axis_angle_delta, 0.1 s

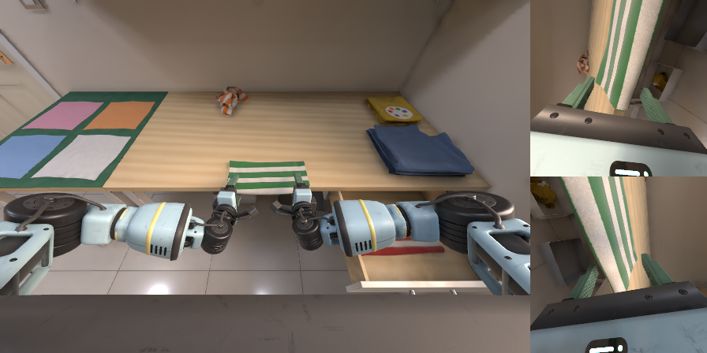R 559 -111 784, 94 0 -34, 34 0 94, 77. L 547 102 785, 93 -11 -35, -35 0 -94, 82. Base. Head 0 52. Camera 190 0 1303, 62 0 -78, 0 -100 0

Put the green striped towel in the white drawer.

right position: -0.3 0.0 0.1; gripper: 6.5
left position: -0.2 0.0 0.2; gripper: 6.4
